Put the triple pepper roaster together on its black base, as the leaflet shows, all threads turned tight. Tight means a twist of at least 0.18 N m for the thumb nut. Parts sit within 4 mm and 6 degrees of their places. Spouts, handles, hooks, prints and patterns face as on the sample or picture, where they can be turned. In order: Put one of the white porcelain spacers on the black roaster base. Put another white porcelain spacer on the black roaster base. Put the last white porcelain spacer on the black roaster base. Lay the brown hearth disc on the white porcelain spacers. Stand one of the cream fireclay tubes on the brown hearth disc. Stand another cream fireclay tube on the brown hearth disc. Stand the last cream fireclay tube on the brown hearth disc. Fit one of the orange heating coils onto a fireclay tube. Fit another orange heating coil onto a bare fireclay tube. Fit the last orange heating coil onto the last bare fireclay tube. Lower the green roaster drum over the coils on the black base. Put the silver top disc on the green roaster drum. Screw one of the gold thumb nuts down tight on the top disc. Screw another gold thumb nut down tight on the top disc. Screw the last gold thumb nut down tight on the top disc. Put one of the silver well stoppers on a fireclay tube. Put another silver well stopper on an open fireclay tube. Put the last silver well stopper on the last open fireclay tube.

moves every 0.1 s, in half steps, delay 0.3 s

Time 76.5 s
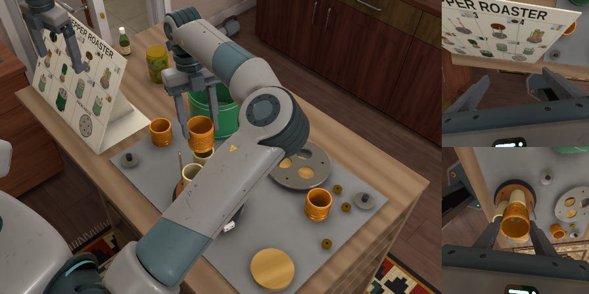C548 R489697440510597476592500539064e524630382 L389690501500600500585500447128e314617460

hold
hold
R502502498
R502506498
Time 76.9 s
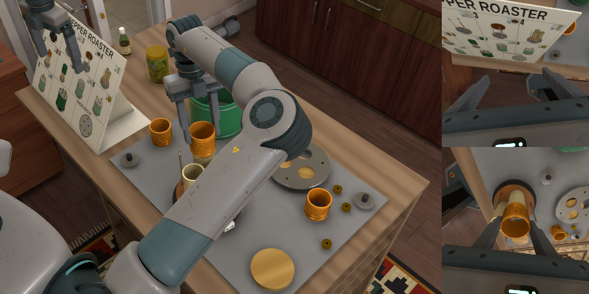C548 R489701440510597476592500539064e525632382 L389690501500600500585500447128e314616460

R501514496
R501522496
R501532496
R502544498
R502562498
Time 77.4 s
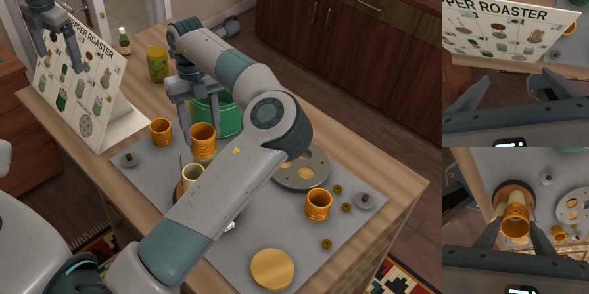C548 R489702440510597476592500539064e525632382 L389690501500600500585500447128e314616460

R500580498
R499592496e512546518
R499592496e512546518
R501582496e509542517
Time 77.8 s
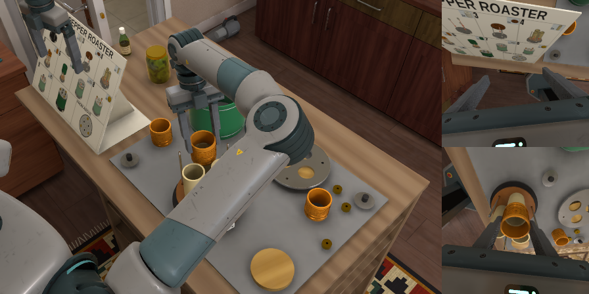C548 R489711440510597476592500539064e527636383 L389690501500600500585500447128e314616460

R501570496e509540515
R502550498e506530511
R500534498e502522510
R500516498
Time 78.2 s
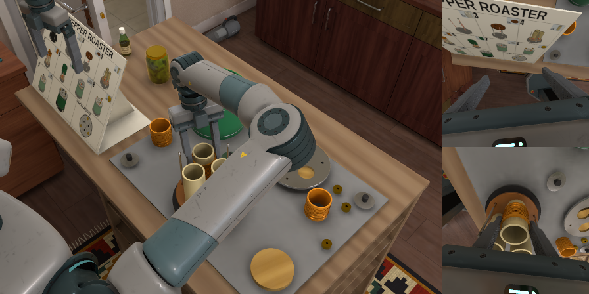C548 R489726440510597476592500539064e529644386 L389690501500600500585500447128e314616460

R499506496
hold
hold
hold
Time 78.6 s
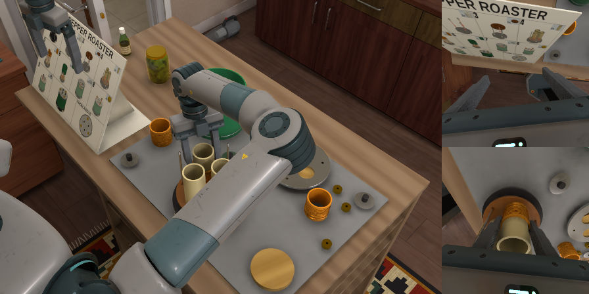C548 R489732440510597476592500539064e529647387 L389690501500600500585500447128e314616460

R502500498500500500510
hold
hold
hold
R499490496
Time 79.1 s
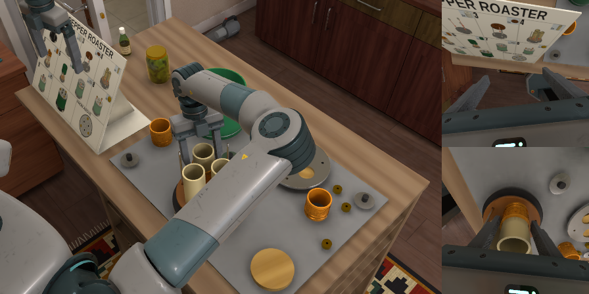C548 R489733440510597476592500539074e529647387 L389690501500600500585500447128e314616460

R499478496
R500452498
R498420500
R493396507502500502500
R487386517507498503500
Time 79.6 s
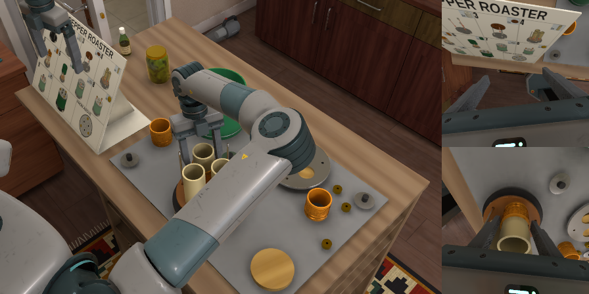C548 R489731440510597476592500539074e529647387 L389690501500600500585500447128e314616460

R477400531511496504500e475454497
R468424545516494507500
R457460561522492510500
R446492580529490515500
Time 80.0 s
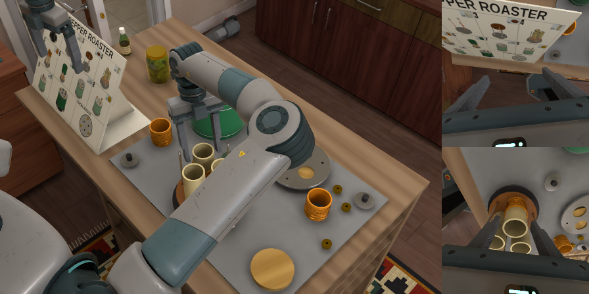C548 R488716441510597478592500539074e527640385 L389690501500600500585500447128e314616460

R435520596538486519500
R424536610548482525500
R415546618552480529500e511560526
R413550621553480531500e512570528
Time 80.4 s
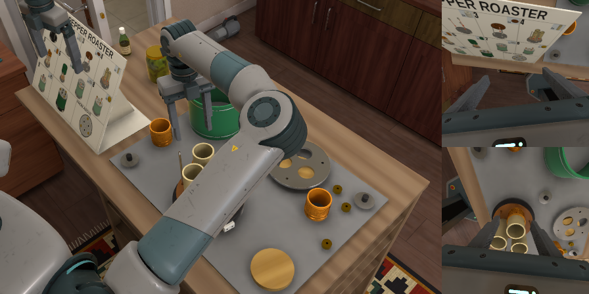C548 R481707451505599490590500543074e524636386 L389690501500600500585500447128e314616460

R413556619549482531500e508580533
R418566612545484530500
R429578595537486525500
R443588574528490519500
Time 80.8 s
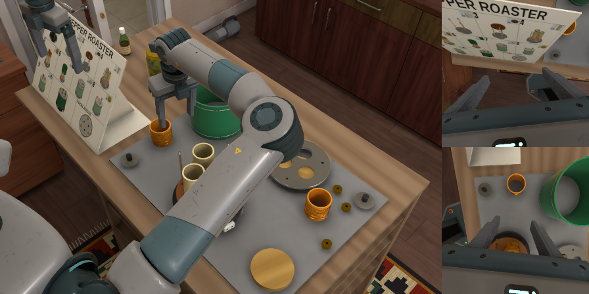C548 R468714471490598517585500553074e525645391 L389690501500600500585500447128e314616460

R461582550519494513500
R479566527
R490544510
hold
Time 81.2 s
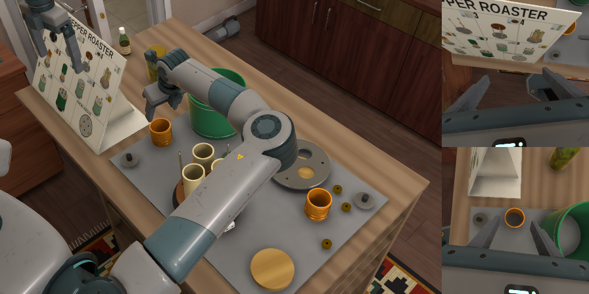C548 R455727489473589536580500560074e525660397 L389690501500600500585500447128e314616460

R500508498502500502500
hold
hold
hold
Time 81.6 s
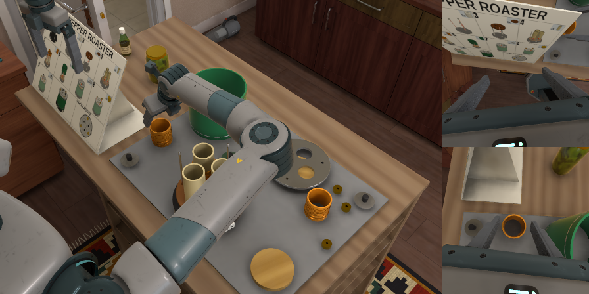C548 R452736493470587539579500561074e524667400 L389690501500600500585500447128e314616460

R499498496500500500506
hold
hold
hold
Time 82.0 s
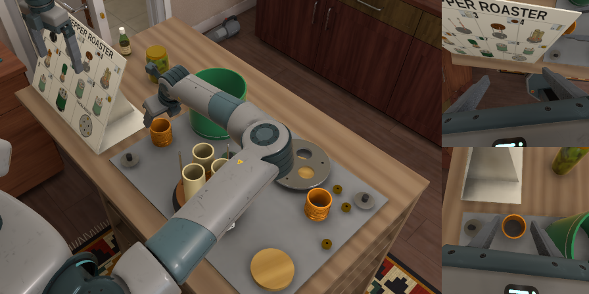C548 R452737493470587540579500561074e525668400 L389690501500600500585500447128e314616460

R502500498
R502510498
R501526496
R499544496
R499554496
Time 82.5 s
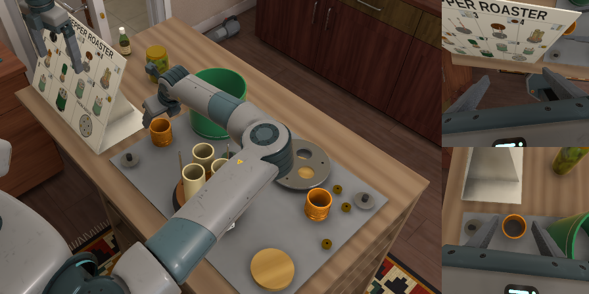C548 R452737493470587540579500561080e525668400 L389690501500600500585500447128e314616460

R500548498
R502536498
hold
R501506496
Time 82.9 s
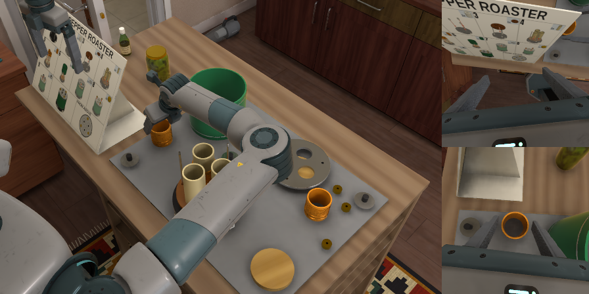C548 R452743493470587539579500561080e525671400 L389690501500600500585500447128e314616460

hold
hold
hold
R500498498500500500479
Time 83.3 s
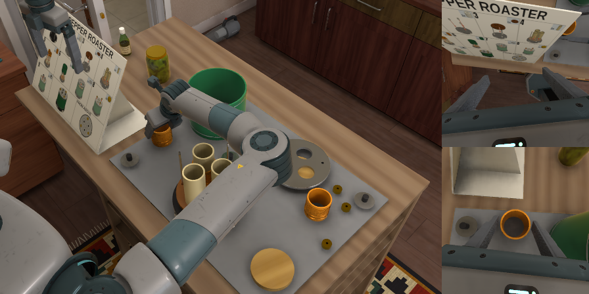C548 R452748493470587540579500561080e525674400 L389690501500600500585500447128e314616460

hold
hold
hold
R502490498
R502474498
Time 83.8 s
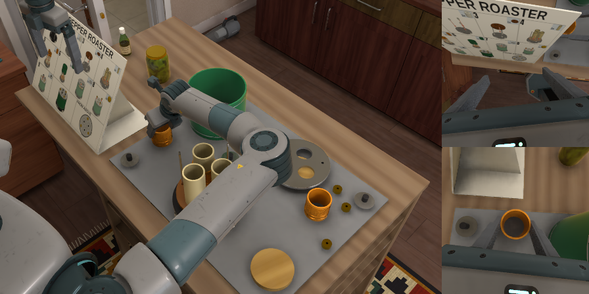C548 R452748493470587539579500561065e525674401 L389690501500600500585500447128e314616460

R503442495e499468496
R504406491500498500500e502448489
R512374479500496500500e508430478
R522356467500494500500
R535354450500490500500
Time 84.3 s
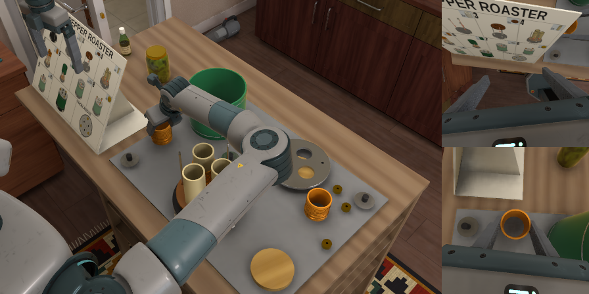C548 R452744493470587539579500561065e525672400 L389690501500600500585500447128e314616460

R548362432500484500500
R561380415500478500500
R572398399500474500500
R582418386498468500500
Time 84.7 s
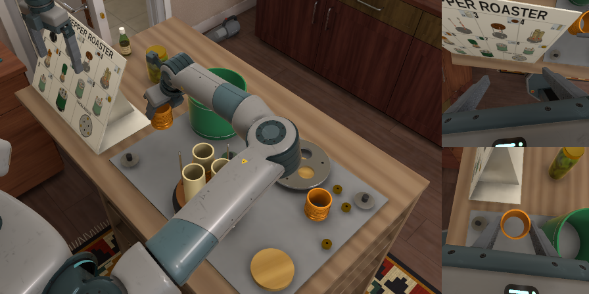C548 R455722488469587539577500563065e528660394 L389690501500600500585500447128e314616460

R588436377498464500500
R593452370498462500500e565518396
R595466368498460500500e562522390
R596476365498460500500e556526389
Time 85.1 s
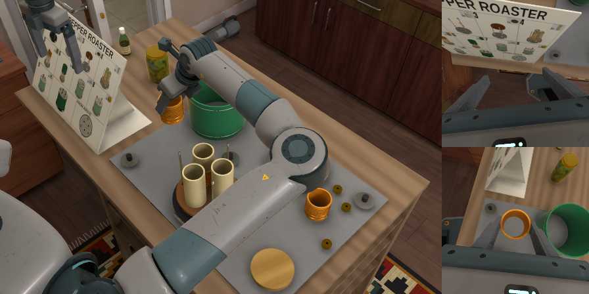C548 R467703473464587534568499574065e538654379 L389690501500600500585500447128e314616460

R596482363498460500500e549530393
R592492372498464500500e542534398
R582504386498470500500e532532412
R565518412498480500500e523530430
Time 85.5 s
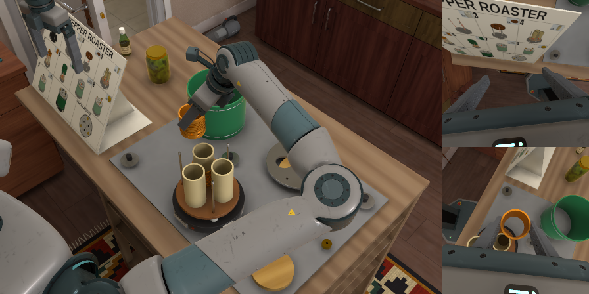C548 R483696451457587525549499587065e549657360 L389690501500600500585500447128e314616460

R542528441498488500500e515526452
R522528467
hold
R503508493500498498500
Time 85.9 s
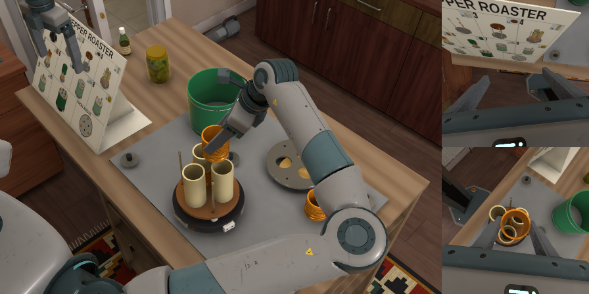C548 R497696431453586517533499595065e556662343 L389690501500600500585500447128e314616460

hold
hold
hold
R498502498
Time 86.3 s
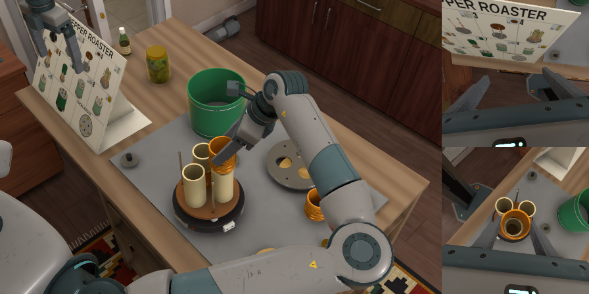C548 R500700427452587515530500595065e557665339 L389690501500600500585500447128e314616460

R498506498500500502500
R498514498
R498522498
R500532498
R500544498
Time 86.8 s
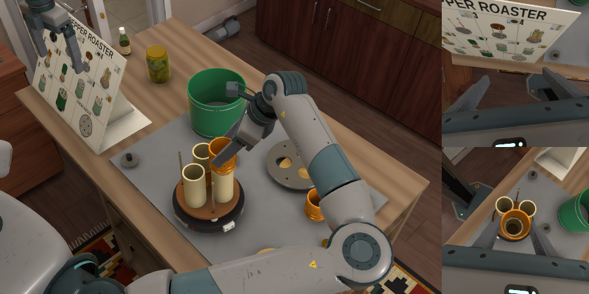C548 R500700427453587515530500595065e557665339 L389690501500600500585500447128e314616460

R500562498
R497578496
R497590496e505538495
R500592498
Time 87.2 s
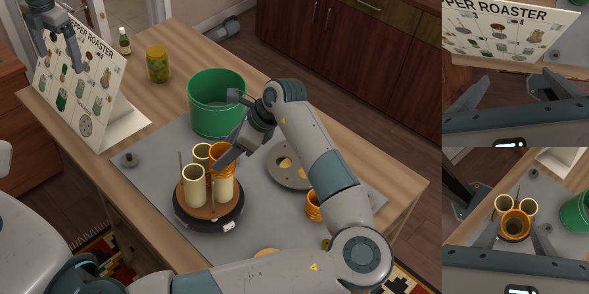C548 R500706427452586515530500595065e558668339 L389690501500600500585500447128e314616460

R500584498
R500570498
R500550498
R500534498
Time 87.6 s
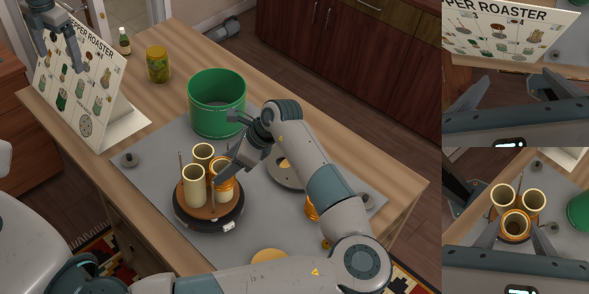C548 R500718427452586515530500596065e559674337 L389690501500600500585500447128e314616460

R497518496
hold
hold
hold
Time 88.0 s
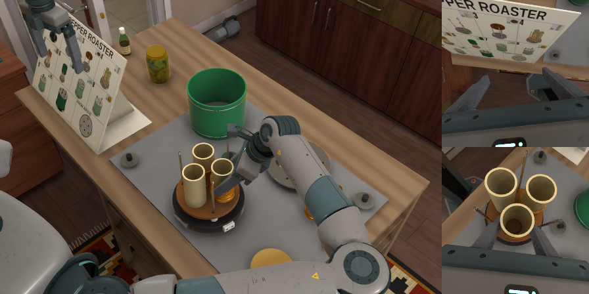C548 R500731427452586515530500595065e559679337 L389690501500600500585500447128e314616460

hold
R500500500500500500516
hold
hold
hold
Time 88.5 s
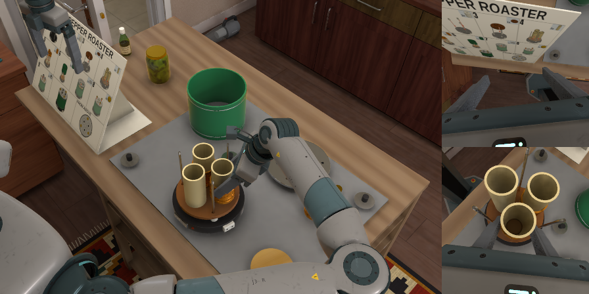C548 R500732427452587515530500595065e559680336 L389690501500600500585500447128e314616460

R498488498
R498474498
R498446498
R500412498
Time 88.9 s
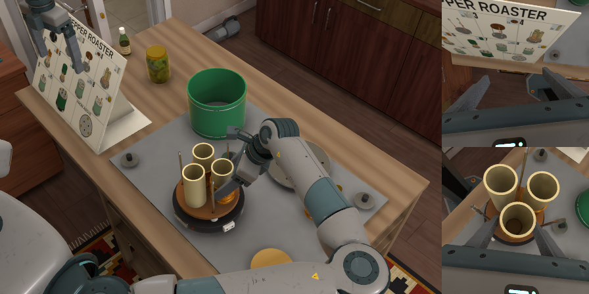C548 R500732427452587515530500595081e559680337 L389690501500600500585500447128e314616460

R502386498e494448511
R507376497500500498500e492440512
R518394497497498496500e490442514
R527424495497498493500e492458512
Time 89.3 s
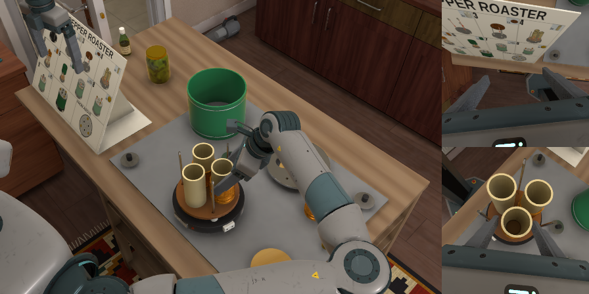C548 R500724427452587515530500595081e559677337 L389690501500600500585500447128e314616460

R548464495495496487500
R572504494494492479500
R600538491492488469500
R624560488490486457500
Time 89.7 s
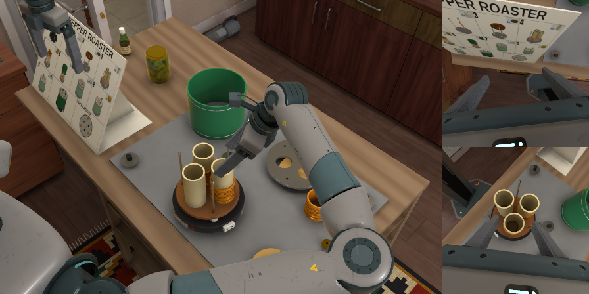C548 R503706427454588514529500596081e558667338 L389690501500600500585500447128e314616460

R642572487488484449500
R651574489489482443500e497498515
R653576489491480441500e498500511
R653574491493480440500
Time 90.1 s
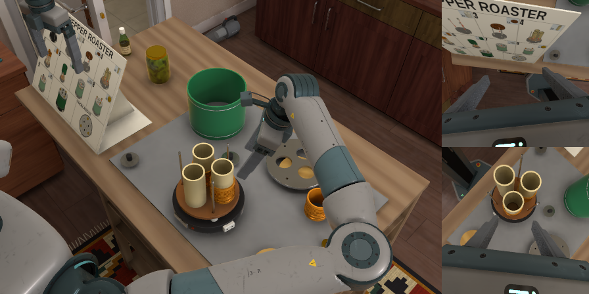C548 R518710426468594508523500597081e557666340 L389690501500600500585500447128e314616460

R649572490493482444500
R639572492495486452500
R613564493497488462500
R578554495499492476500
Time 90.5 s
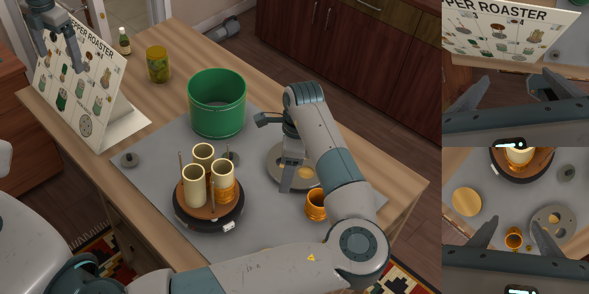C548 R544723425500600500512500599081e557666341 L389690501500600500585500447128e314616460

R544534498501496485500
R520518498
hold
hold
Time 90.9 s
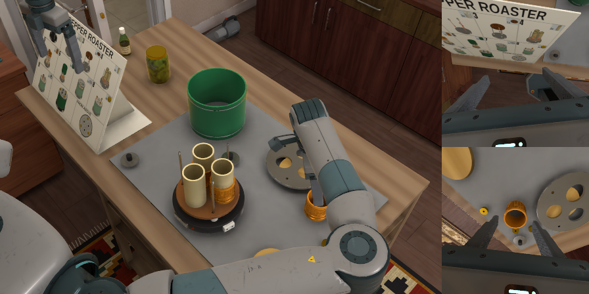C548 R563734424521598498506501600081e558671340 L389690501500600500585500447128e314616460

hold
hold
hold
R498498498
